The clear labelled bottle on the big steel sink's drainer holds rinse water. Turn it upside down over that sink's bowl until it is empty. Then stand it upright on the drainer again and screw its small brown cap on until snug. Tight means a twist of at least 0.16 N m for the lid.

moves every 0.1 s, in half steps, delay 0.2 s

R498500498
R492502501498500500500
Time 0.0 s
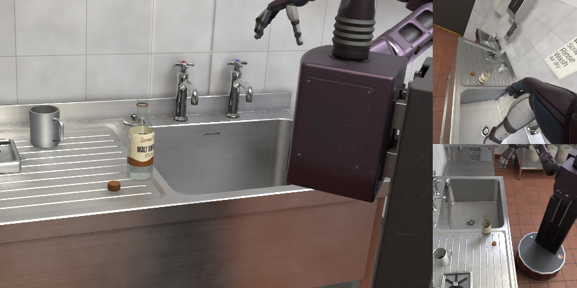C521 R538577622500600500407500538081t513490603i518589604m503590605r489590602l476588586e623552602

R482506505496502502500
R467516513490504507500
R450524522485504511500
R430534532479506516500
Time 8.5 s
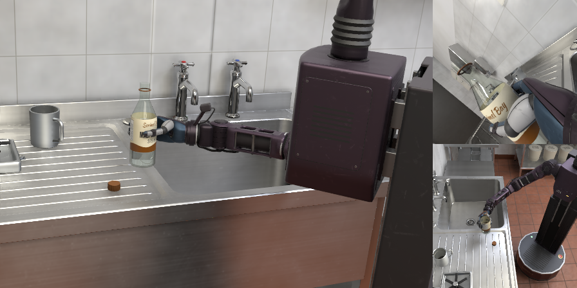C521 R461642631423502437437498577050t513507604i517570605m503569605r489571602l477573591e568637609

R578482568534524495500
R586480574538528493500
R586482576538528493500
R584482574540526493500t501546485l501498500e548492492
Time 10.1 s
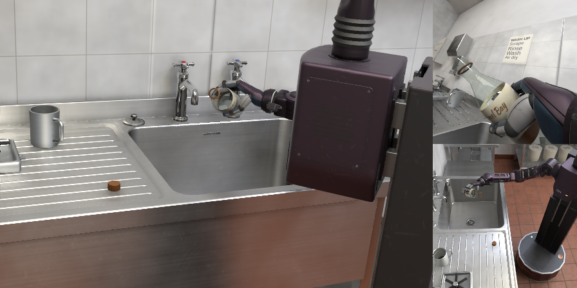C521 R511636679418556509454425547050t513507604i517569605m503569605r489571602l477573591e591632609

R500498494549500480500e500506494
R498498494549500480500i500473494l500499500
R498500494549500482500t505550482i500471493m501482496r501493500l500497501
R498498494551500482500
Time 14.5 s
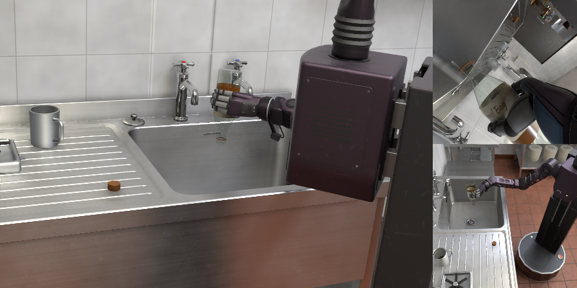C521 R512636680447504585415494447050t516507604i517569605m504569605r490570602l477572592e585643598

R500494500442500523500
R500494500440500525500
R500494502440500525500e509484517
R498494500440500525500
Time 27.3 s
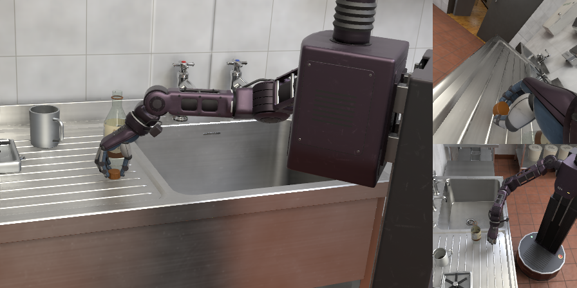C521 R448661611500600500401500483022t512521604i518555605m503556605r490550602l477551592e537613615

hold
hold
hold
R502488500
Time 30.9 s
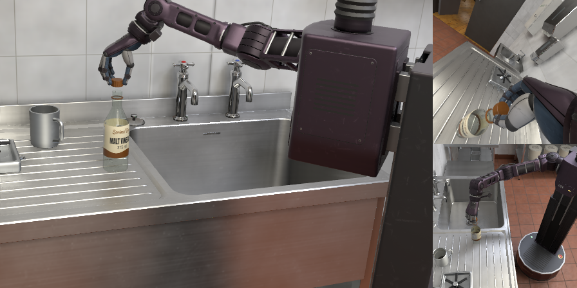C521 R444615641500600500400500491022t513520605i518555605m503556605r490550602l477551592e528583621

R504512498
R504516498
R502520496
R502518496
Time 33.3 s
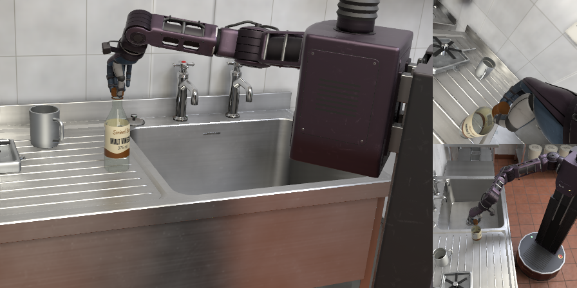C521 R444621641499600500455500589021t512521604i516555605m503555605r490550602l477551592e523582618

R500514506500558498500
R498514502500542498500
R498506500500524498500e467480464
R498498498
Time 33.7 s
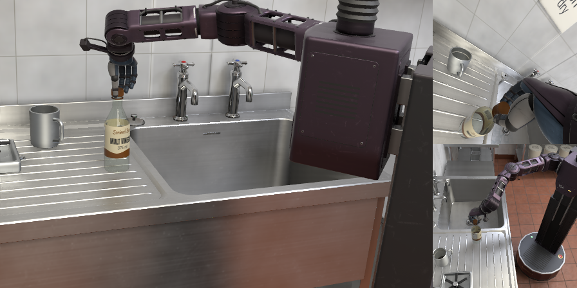C521 R444621642499600500501500600021t513521604i516555605m503555605r490550602l477551592e511568610

hold
R502500498500502500500t502533486i500480492
hold
R502500496
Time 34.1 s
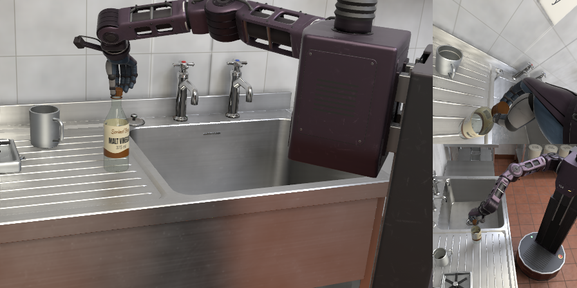C521 R444621642500600500511500599021t514521604i516555605m503555605r490550602l477551592e508565606

hold
hold
Rt500517495i502489497m501494498
Rt499500500i500499500m500499500
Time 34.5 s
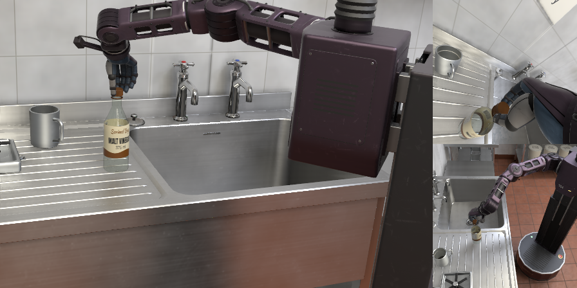C521 R444621642500600500512500599021t514521604i514555605m503555605r490550602l477551592e508565605

Rt500498500i499502500m500502500r500502500l500502500
Rt500497500i499504500m500504500r500505500l500505500
Rt500492500i500510500m500511500r500511500l498515500
Rt500490500i501511500m500511500r500515500l499514500
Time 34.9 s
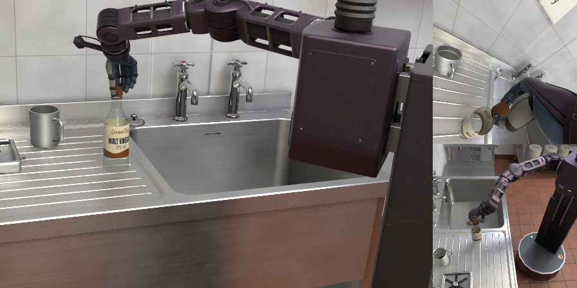C521 R444621642500600500512500599025t513519605i514557606m503556605r490550602l477552592e508565605

Rt500494500i502507500m500507500r500511500l500511500
Rt500499500i503502500m500502500r500507500
hold
hold
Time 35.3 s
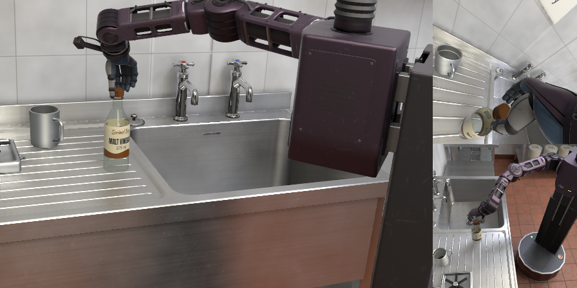C521 R444621642500600500512500599044t513510605i515567606m503567605r490564602l476567592e508565605

Rt499501500e498492496
R502496498
R502494496500490500500
R504492494500472500500
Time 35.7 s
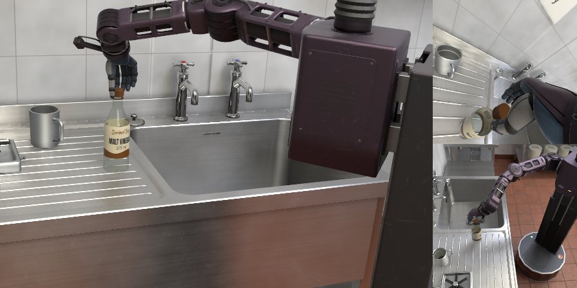C521 R444621642500600500512500599043t513511605i517567606m503567605r490567602l477569592e508565605

R506492494500448500500
R506496496498426500500
R504498496498414500500
R502496496500408500500
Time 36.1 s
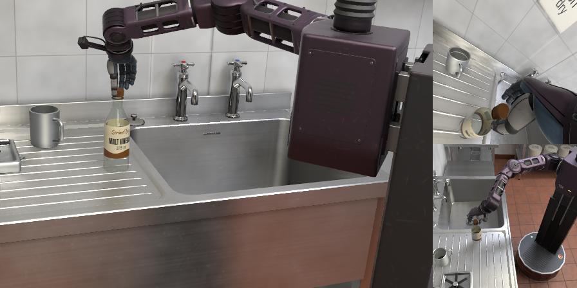C521 R444620642500600501493499600043t512512605i517567606m503567605r490567602l477569592e513561611

R502496496500408502500e559496541
R502498496498406502500
R502498496498408500500
R502498498500408500500
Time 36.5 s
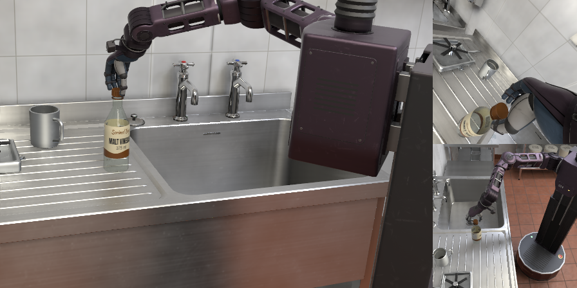C521 R445620641501600500435500576043t512512605i517567606m503567605r490567602l477569592e526559621

R502498500500412502500
R502498500500412502500
R502500498500418500500
R502500496498432502500
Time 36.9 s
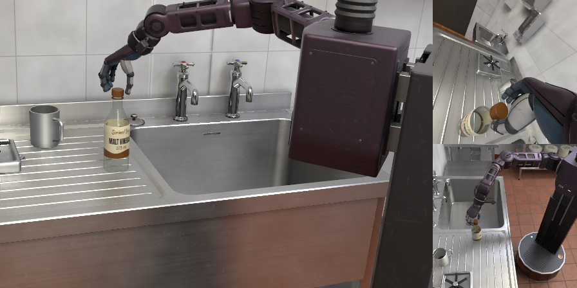C521 R445620641501600500402501521043t512512605i517567606m503567605r490567602l477569592e532564625

R502500496498452502500
R502498496500476500500
hold
hold
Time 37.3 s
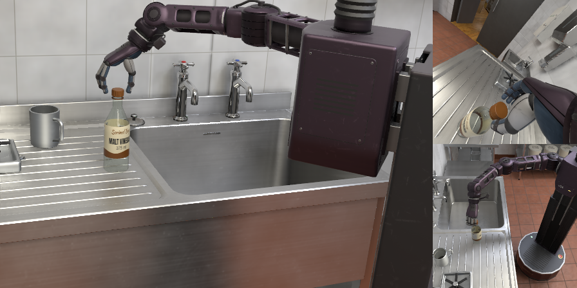C521 R445620641500600499404499474043t512512605i517567606m503567605r490567602l477569592e527572622

hold
hold
hold
hold
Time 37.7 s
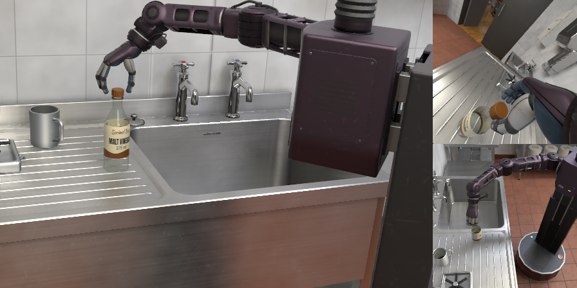C521 R445620641500600500404500470043t512512605i517567606m503567605r490567602l477569592e526572622

R500498498
hold
R502500498
hold
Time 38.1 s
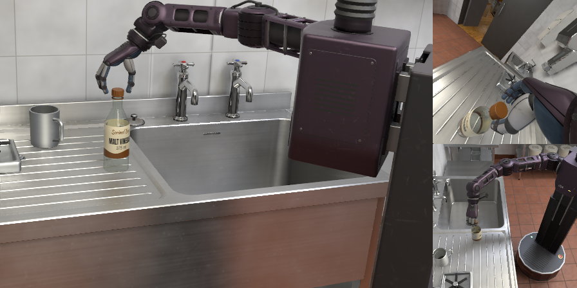C521 R445620641500600500404500471043t512512605i517567606m503567605r490567602l477569592e526572621

hold
R504498494t500504500i500496500m500496500r500496500l500498500
R506498494t500505500i500495500m500495500r500495500l500496500
Rt500505500i500495500m500495500r500495500
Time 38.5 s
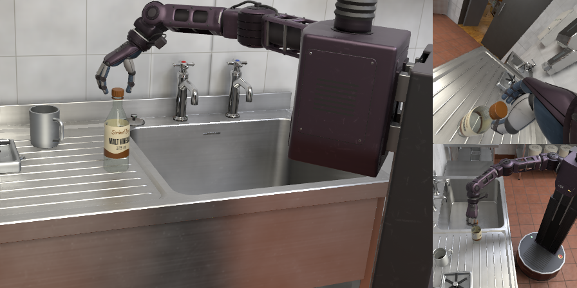C521 R445620641500600500404500471043t512512605i517567606m503567605r490567602l477569592e526572621

R502496496t500505500i500494500m500495500r500495500l500496500
Rt500505500i500493500m500495500r500495500l500496500
Rt500505500i500494500m500495500r500495500l500496500
Rt500505500i500493500m500495500r500495500l500496500
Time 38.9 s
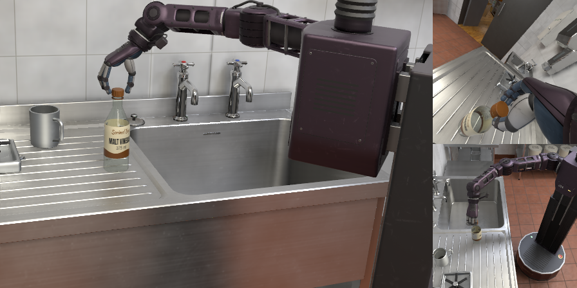C521 R445620641500600500404500471031t512517605i517561606m503561605r490561602l477565592e527572622

R502500496t500500499i500498500m500495500r500495500l500495500
R502508496t500503499i500496499m500499500r500493500l500492500
R502516498500502500500t501517495i500491497m501497498l500492500
R502516498502514500500t503530490i499485495m501495498
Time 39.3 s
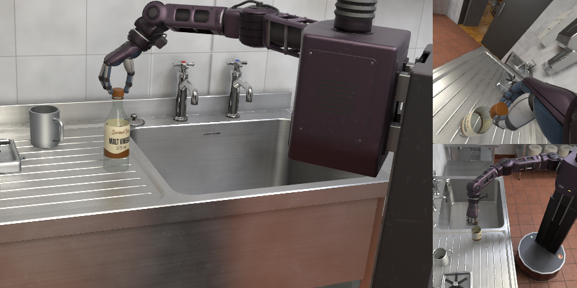C521 R445620641500600500404500471025t512519605i518556606m503556606r490555602l477559592e526572622

R502516496502528500500t505537484i499481492m501491496e525488514
R502514496500546500500t505535485i499480492
R500514498500562498500m500490496
R498514498500568498500t507533485m500489496
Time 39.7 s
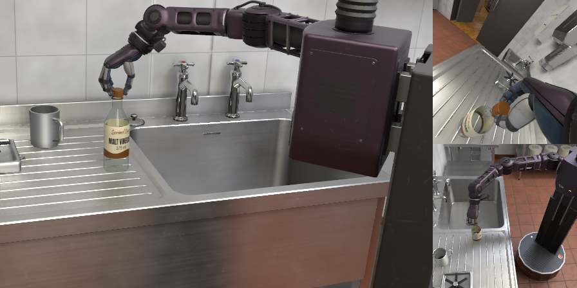C521 R445621640500600501402500480021t511522604i518556606m504557605r490550602l477552592e529571623

R498514496500570500500
R498514498500570500500
R498514500498570498500e479474486
R498514500498570498500
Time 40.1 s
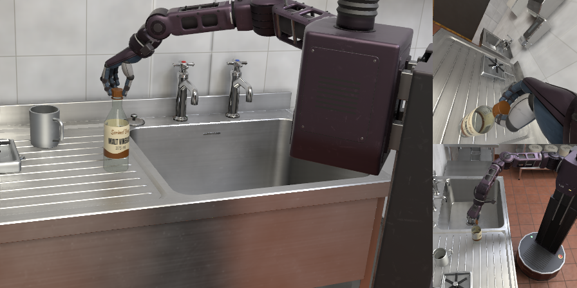C521 R445622640499600501403499526021t511523604i519555605m503557605r490550602l477551592e532564625

R498514500500570498500
R498514500502570498500
R498514500502572498500
R498514500500572498500
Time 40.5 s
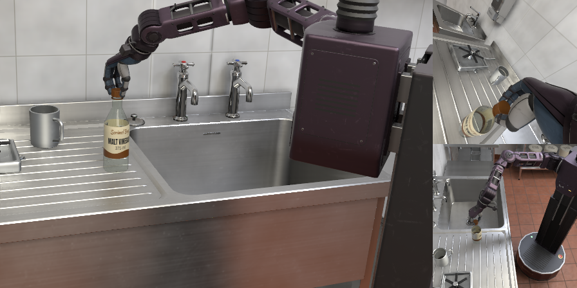C521 R445622640499600500427500568021t511523604i519556605m503557605r490550602l477551592e527559622

R498514502500572498500t508532485e445510458
R498514502500570498500e442512452
R500514500500568498500
R500514500500558498500
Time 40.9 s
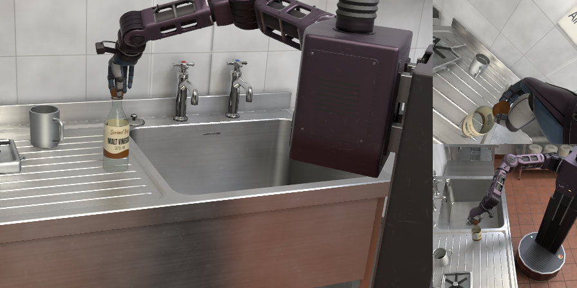C521 R444622641499600500468500595021t512523604i519556605m503557605r490550602l477551592e518560615

R500512500500542498500
R500506500500524498500
R500500498
R500498498t503532486i498478492
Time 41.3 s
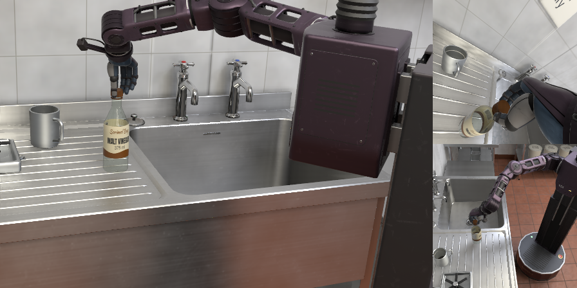C521 R444622641500600500508500600021t515523604i519556605m503556605r490550602l477551592e509563607

hold
hold
hold
hold
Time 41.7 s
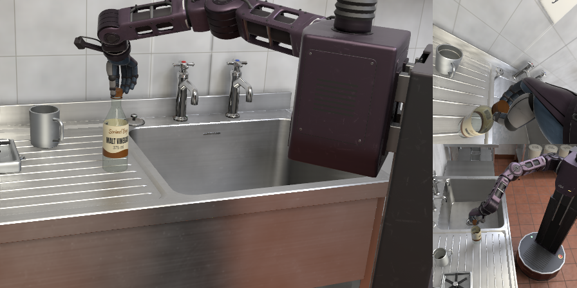C521 R444621642500600500512500599021t516523604i518557606m503556605r490550602l477551592e508563605

Rt500517495i499488497m501495498
Rt500500499i500499500m500499500
R502498498t500498500i500502500m500502500r500502500l500502500
Rt500497500i500504500m500504500r500505500l500505500
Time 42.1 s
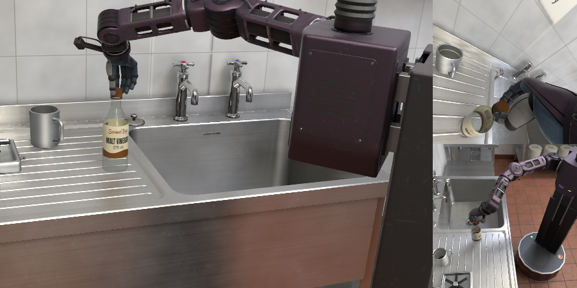C521 R444621641500600500512500599021t516523604i518557606m503556605r490550602l477551592e508563605

Rt499491500i500510499m500511500r500516500l500514500
Rt498489500i500510499m500511500r500515500
Rt498493500i500505499m500506500l500512500
hold
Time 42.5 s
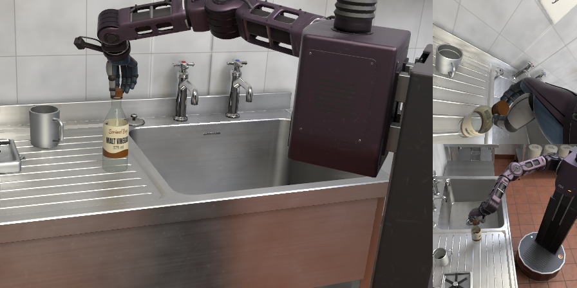C521 R444621641500600500512500599031t515518604i518562606m503561605r490556602l477557592e508563605

Rt499501500i500499500m501499500r500502500
Rr500501500
R504494496500490500500
R506486496500472500500
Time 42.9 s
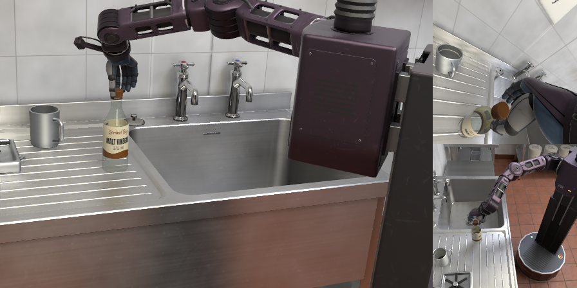C521 R444621641500600500512500599044t514511604i518567605m503567605r490567602l477569592e508563606

R508484497500450500500
R506490498500428500500e562470551
R504496498500414500500
R502498498498408500500
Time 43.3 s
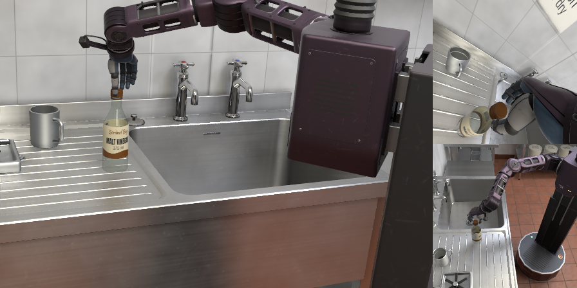C521 R445620641501600500493500600042t513512604i518567605m504567605r490567602l477569592e513560611

R500498496498406502500
R502498498500406502500e555508536
R502498498500408500500
R502498498500410500500
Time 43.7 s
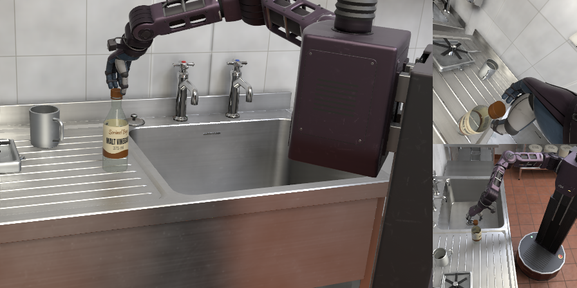C521 R445619641501600500435500576042t513512604i518567605m504567605r490567602l477569592e526558621

R500498498498412502500
R500498500498412502500
R500498500500418500500
R502500498500432502500
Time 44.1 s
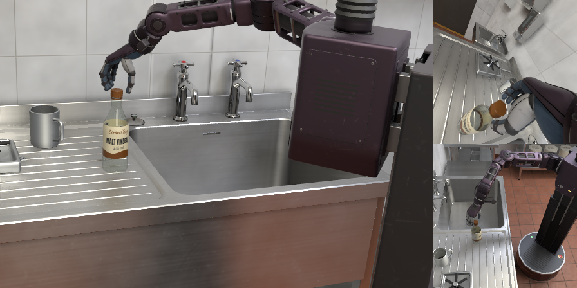C521 R445619641501600500402501522042t513512604i518567605m504567605r490567602l477569592e533563625

R502500494500452502500
R502500494500476500500
R502498496500492500500
hold
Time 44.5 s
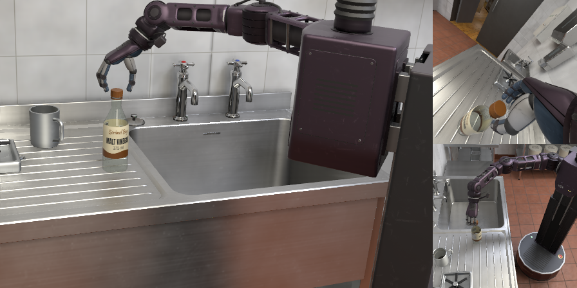C521 R445619641500600500403500474042t513512604i518567605m504567605r490567602l477569592e528570623

hold
R500500496t499503500i500497500m500497500r500496500l500498499
R498498496t499512500i500488500m500488500r500488500l500490499
R498498494m500488500r500488500l500489500
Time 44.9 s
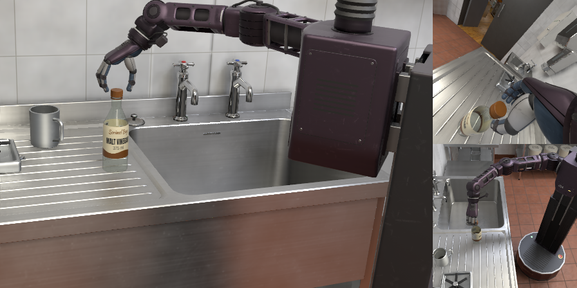C521 R445619641500600500404500470042t513512604i518567605m504567605r490567602l477569592e526571622

R500498496t500511500i500488500m500488500r500489500l500488500
Rt500497500i500501500m500497500l500495500
Rt501512497i500495499m500498499r500498500l500496500
Rt503526491i499489496m500496497
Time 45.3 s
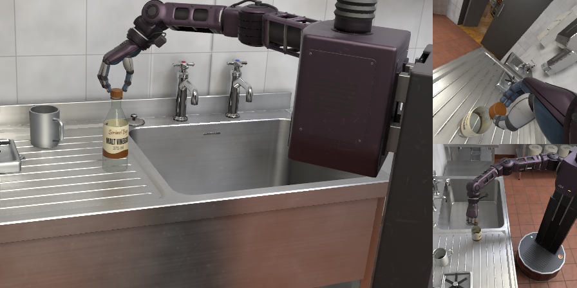C521 R444619641500600500404500471024t512520605i518557606m504556606r490555602l477558592e526571622

Rt503530488i499485495m500494497
Ri499484494m500492496
Rt503519492i500489496m500493497
Ri500488496
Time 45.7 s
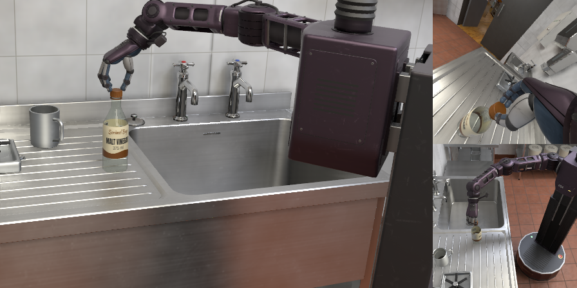C521 R445619641500600500404499471015t512528603i517555604m503556605r490553602l477554592e526571622

Rt503520491
Rt503521490
Rt503522489i499486495m501493497
Rt503523489m501492497
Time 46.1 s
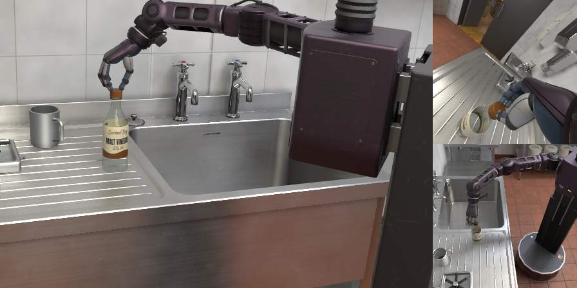C521 R445619641499600500404499471014t513528603i518555604m503555605r490553602l477554592e526571622

Rt503524488i499485495
hold
R502506498502500498500
R500512498
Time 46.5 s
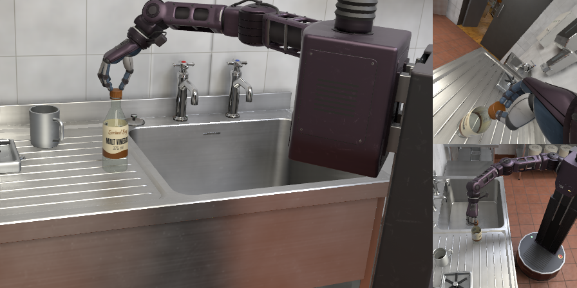C521 R444619641499600500404499471014t513528603i518555605m503555605r490553602l477554592e526571622

R500516496502506498500
R502518496500518498500
R502518498500534498500e527488518
R502520498500548498500e527476516
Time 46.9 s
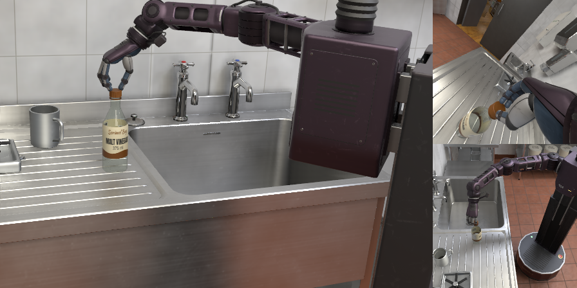C521 R444619640499600500404499472014t513528603i518555605m503556605r490553602l477554592e526571622

R502520498500558496500e525472512
R500520498500562496500e514472505
R500518498500562496500e502468498
R500518498500562496500
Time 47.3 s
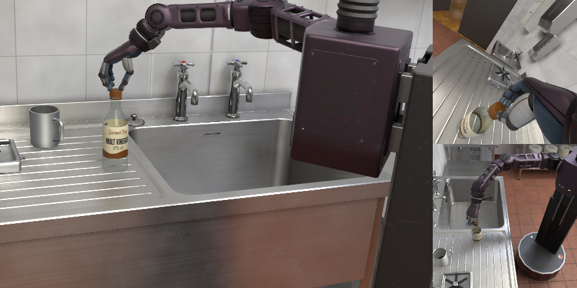C521 R445619640499600500400499503014t511528602i518555605m503556605r490553602l477554592e531566625

R500520496500562496500
R500520496500564496500
R502524498500564496500
R500530500500564496500e469512482
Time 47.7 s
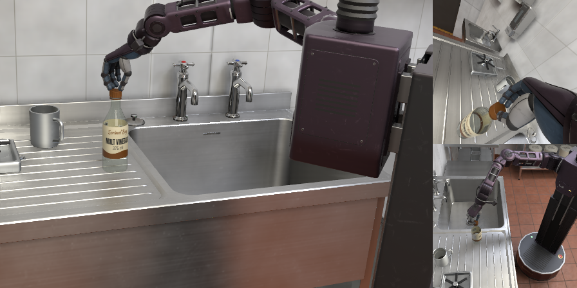C521 R444619640499600500411499545014t510528602i519554604m503556605r490553602l477554592e531559624

R500534500500562496500
R498536500500564496500
R498536500498564494500
R496536500498564494500
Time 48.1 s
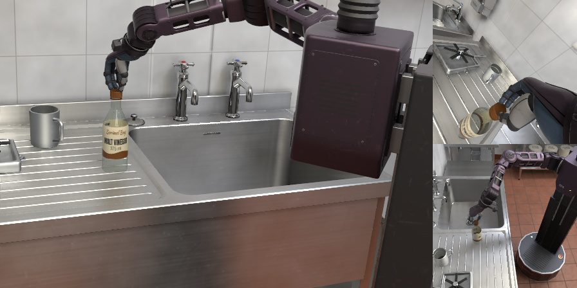C521 R444619640498600501438498579014t507528602i519554604m503556604r490553602l477554592e525558620

R496536500498564494500e440518453
R496536500498564496500e442522448
R496534500498558496500e450530450
R498534500498546496500
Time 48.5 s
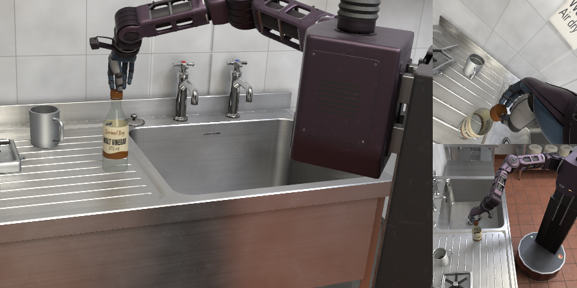C521 R444619640498600501478499597014t503528601i519552604m504556604r490553602l477554592e515559613

R498534500498530496500
hold
R500534498496506498500
hold
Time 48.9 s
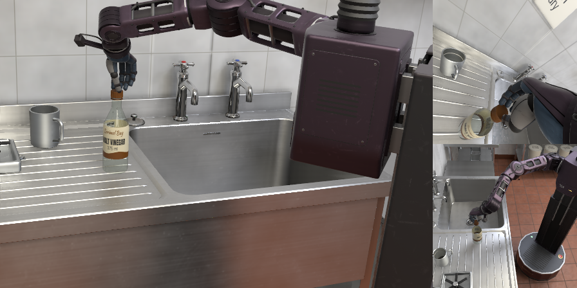C521 R444619640499600502510499600012t500528601i519550603m504556603r490553602l477554592e507563605

hold
R498528498498480496500
R500522498498458496500
R504516498498452498500
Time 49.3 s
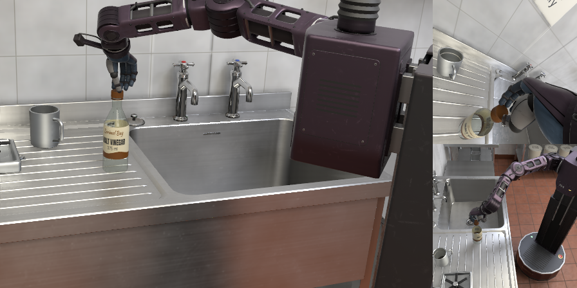C521 R444619640499600501512499599012t500528601i519550603m504556603r490553602l477554592e507563604

R504510498496456498500
R502506498498468498500
R500502498498482500500
R500500496498492500500
